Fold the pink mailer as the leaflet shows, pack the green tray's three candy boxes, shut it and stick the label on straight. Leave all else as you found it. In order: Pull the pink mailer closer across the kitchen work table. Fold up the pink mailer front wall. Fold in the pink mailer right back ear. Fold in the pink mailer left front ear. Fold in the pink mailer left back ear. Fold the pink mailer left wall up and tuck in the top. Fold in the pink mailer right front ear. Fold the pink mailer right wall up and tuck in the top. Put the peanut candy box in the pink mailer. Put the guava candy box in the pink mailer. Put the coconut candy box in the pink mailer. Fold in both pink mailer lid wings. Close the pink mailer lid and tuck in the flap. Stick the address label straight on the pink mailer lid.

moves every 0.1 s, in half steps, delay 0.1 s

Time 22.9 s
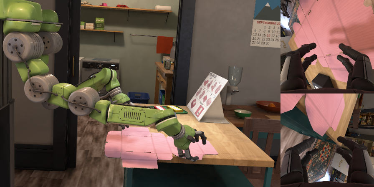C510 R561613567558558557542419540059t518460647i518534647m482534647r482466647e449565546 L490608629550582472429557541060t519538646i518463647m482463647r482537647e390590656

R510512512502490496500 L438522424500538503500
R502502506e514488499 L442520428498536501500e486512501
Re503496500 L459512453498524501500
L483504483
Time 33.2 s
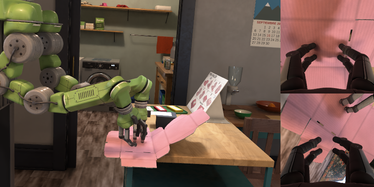C510 R496608573533587535571452552029t518477647i518522646m482522646r482477646e401570557 L502623626500600500497500600060t518538647i518462646m482462646r482538646e429578645

R419528553498542491500 L497532503
R422528553497544493500 Lr500499501
R423526554497544493500
R423526552498542491500 Lm500500501
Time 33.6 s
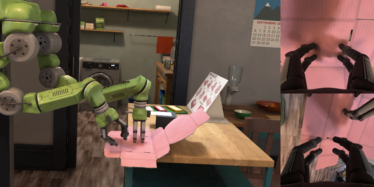C510 R478613584548585520580448529029t518477647i518522646m482522646r482477646e375572556 L502624626501600500497500600060t518538647i518462646m482462646r482538646e430578645

R429530549498540491500 Li500500502
R449546539499532493500
R477566526500518497500 Lt500499500r500498501
R496556514500508500500
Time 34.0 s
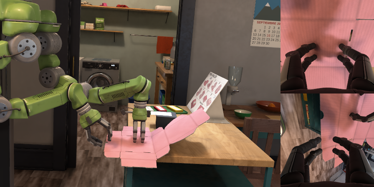C510 R464620593557582504582442507029t518477647i518522646m482523646r482477646e369577543 L502624626501600500497500600060t518538647i518462646m482463646r482539646e430578645

R502528506
Re500554503
hold
hold
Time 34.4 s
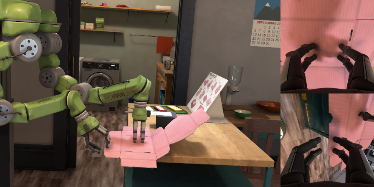C510 R463627595558582502581442504029t518477647i518522646m482523646r482477646e370579542 L502624626501600500497500600060t518538647i518462646m482462646r482538646e430578645

hold
Lr500497501
R508502501 Li500500502
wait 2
Lr500497502
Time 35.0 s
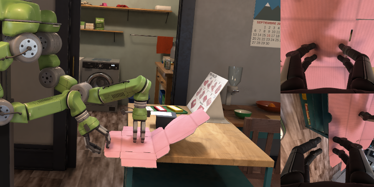C510 R463627595558582502582442504029t518477647i518522646m482523646r482477646e370579543 L502624626501600499497501600060t518538647i518462646m482462647r482538646e430578645

hold
R508502501
R534502501501500502500e511518520 Le493510501
R557500503 Lr500497501
R552484510
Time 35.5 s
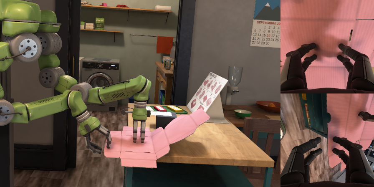C510 R465627595558582502582442504029t518477647i518522646m482523646r482477646e371580544 L502623626501600500497500600059t518537647i518462647m482462647r482538647e430578645

R537464517
R526450520
R525442518t500503499
R535440515t500504499m500499500r500501500 Lm500499500r500496501
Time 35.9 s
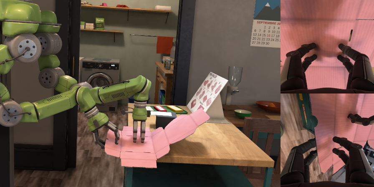C510 R473621597557582502582443504033t518473647i518522646m482523646r482477646e377581550 L502623626501600500497500600059t518537647i518462647m482462647r482538647e430578645

R549446509t500506498i500494498m500494498r500510497
R562456507t500510497i500489497m500489497r500517495
R569470506503502500500t500513496i500485495m500486495r500521493
R571484505t500509497i500491497m500491497r500517494
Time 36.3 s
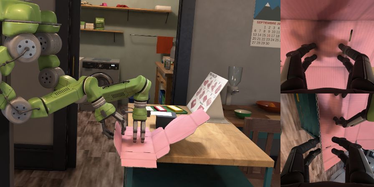C510 R481611599557582502582443504025t518476646i518517645m482517645r482477646e385580556 L502623626501600500497500600059t518537647i518462647m482462647r482538647e430578645

R564492500500500500500t500503500i500499501m500499501r500507499
R531474480499498506500i500503502m500503502r500503500
R497452458499492511500t500493502i500513504m500513504r500490503
R497460433497472513500t500493502r500489503
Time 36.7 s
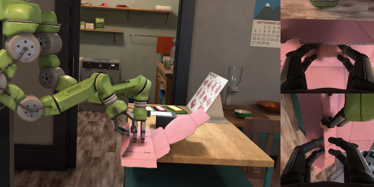C510 R492606598556583503583444503011t518484645i518511643m482511643r482486644e393578561 L502623626501600499497501600060t518537647i518462647m482462647r482538646e430578645

R518482414494452515500r500492502
R534498403495438517500
R544502402494434515500
R556506413496436511500
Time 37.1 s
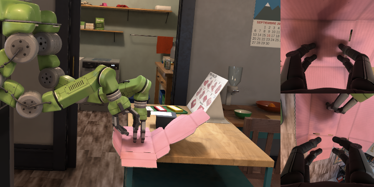C510 R493601581544589516583453530029t518477647i518522646m482522646r482477647e397575560 L502623626501600499497501600060t518537647i518462647m482462647r482538646e430578645

R570506431499440506500
R587508448503446497500
R598512462505452493500
R603512468507456492500 Li500501501
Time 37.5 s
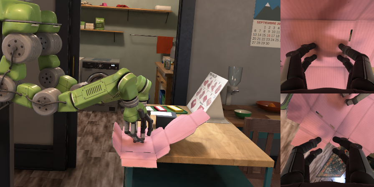C510 R507602566530590532564457564029t518477647i518522646m482522646r482477647e416570555 L502623626501600500497501600060t518537647i518462647m482462647r482538646e429578645

R604516473508458494500
R598528485503470495500 Lm500501500
R596542497502482496500
R593554510
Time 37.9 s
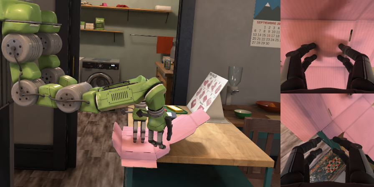C510 R527605560522587544541451577029t518477647i518522646m482522646r482477647e440563548 L502623626501600500497500600059t518537647i518462646m482462646r482538646e429578645

R585556513
R553538511 Lr500495501
R522516508
Re494524505 Li500501502
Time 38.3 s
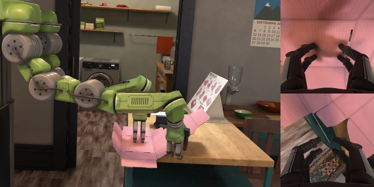C510 R543614561520587546538450578029t518477647i518522646m482522646r482477647e455558546 L502624626501600500497500600059t518537647i518462646m482462646r482538646e429578645

Re493522503 Lm500500501
hold
hold
hold
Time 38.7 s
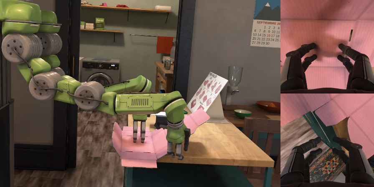C510 R543615562521587545538450578029t518477647i518522646m482522646r482477647e454560547 L502623626501600500497500600059t518537647i518462646m482462647r482538646e429578645

hold
R501504502
Lr500494501
R503504503 Li500500502
hold
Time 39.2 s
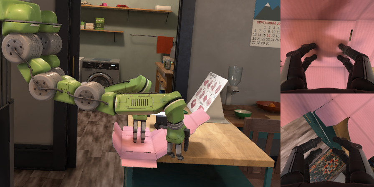C510 R543615562521587545538450578029t518477647i518522646m482522646r482477647e454560547 L502623626501600499497501600059t518537647i518462647m482462647r482538646e429578645

Lm500499500
hold
R497514505
R487538513
R475544517
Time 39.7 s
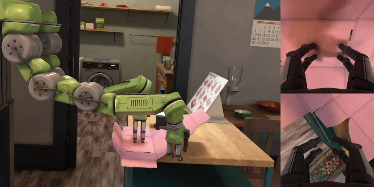C510 R542617563521587545538450578029t518477647i518522646m482522646r482477647e454561547 L502623626501600499497501600059t518537647i518462647m482462647r482538646e429578645

R460526514499498498500 Li500500501
R448504512
R442490511497500503500 Lr500494501
R440486515492500506500e450524515
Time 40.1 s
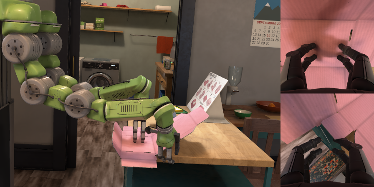C510 R533620565522587544537450578030t518477647i518523646m482522646r482477647e445569549 L502623626501600500497500600060t518537647i518462646m482462647r482538646e430578645

R440488521486498509500e457520520
R444488530483494508500
R452484536480492511500 Li500501502
R460488546480488511500i500499501
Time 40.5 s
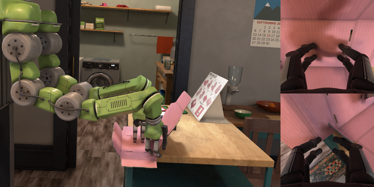C510 R520617569518592536538460583029t518477647i518523646m482522646r482477647e435573553 L502623626501600500497500600060t518537647i518462646m482462646r482538646e429577645

R470492555482480509500i500500501
R479502563485474507500
R488510564488472504500 Lm500501500
R498518561493472503500 Lm500501500
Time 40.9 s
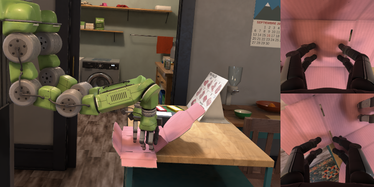C510 R513615580508596526527473592029t518477647i518522647m482522646r482477647e433571560 L502623626501600500497500600060t518537647i518462646m482462647r482538646e429577645

R508524558495472504500i500501500
R496518542494476502500
R463506517490484500500
R444490491486488501500m500502501
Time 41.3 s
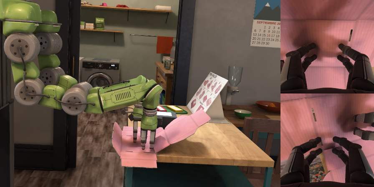C510 R511619590502598522510478597030t518477647i518523647m482521646r482477647e436571565 L502623626501600500497500600060t518537647i518462647m482462647r482538646e429577645

R447476473483488501500
R479468471486484501500 Lr500494501
R521470478491476502500
R540478489494476502500
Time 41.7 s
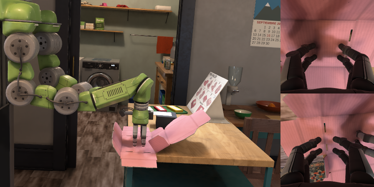C510 R503613585501599512499488599030t518477647i518523647m482523647r482477647e429571566 L502623626501600500497500600060t518537647i518462647m482462647r482538646e430577645

R527492496
hold
hold
Lm500499500
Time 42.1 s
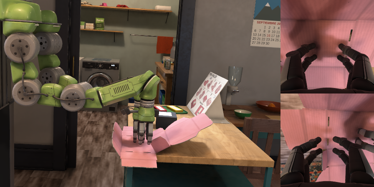C510 R508611584499600510491490599030t518477647i518523647m482523647r482477647e435567566 L502623626501600500497500600060t518537647i518462647m482462647r482538646e429577645

Lm500499500
R506502501 Lm500499500
R519502498501496502500 Li500502501m500500501
R535504495501492502500 Lm500501500
R543506493500490500500 Lm500501500
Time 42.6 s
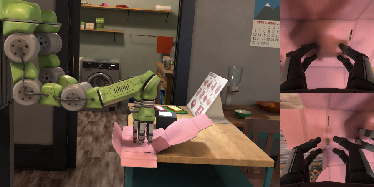C510 R509611584499599510490490599030t518477647i518523647m482523647r482477647e436567566 L502623626501600500497500600060t518537647i518462647m482462647r482538646e430577645

R543506493500490500500
R543504493500490500500
R539502494502492499500 Lr500493501
R526502497
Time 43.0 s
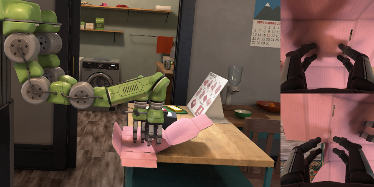C510 R517612583497599510483489598030t518477647i518523647m482523647r482477647e445564566 L502623626501600500497500600060t518537647i518462646m482462647r482538646e429577645

R512504498499498498500
hold
R501502502500500500500
hold
